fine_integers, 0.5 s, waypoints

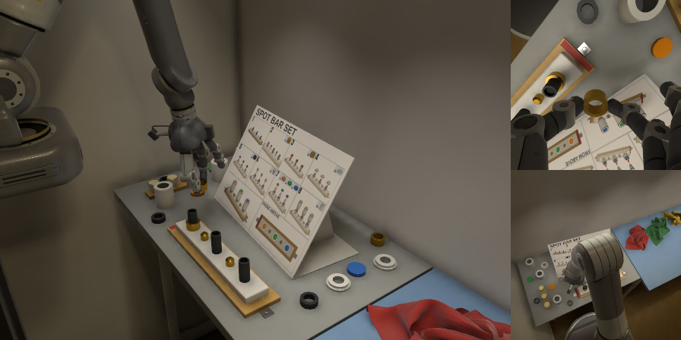R 443 41 130, 13 -2 -99, 66 74 7, 29, tips 0 -28 176, 30 95 176, 0 25 178, -30 95 176. Camera 76 -922 664, 43 78 -45, 87 -49 -2
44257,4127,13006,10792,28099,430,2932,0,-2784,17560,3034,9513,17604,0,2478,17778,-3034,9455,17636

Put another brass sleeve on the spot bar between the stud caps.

40318,-13324,12276,11624,27828,-784,1463,0,-1547,17175,3034,9473,17622,0,671,17079,-3034,9454,17575
